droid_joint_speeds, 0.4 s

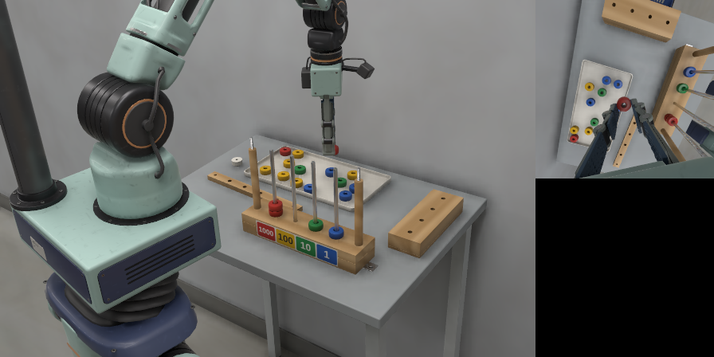R joints 0 37 11 102 -10 41 64, 524 74 155, 1 0 -100, -74 -67 0, 29. Torso joints 414. Base. Camera -379 -819 781, 55 68 -49, 75 -66 -7

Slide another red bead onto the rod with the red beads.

[-0.09, -0.61, -0.04, 0.63, 0.18, -0.02, 0.66, 0.83, -0.002, 0.000, 0.000, 0.000]
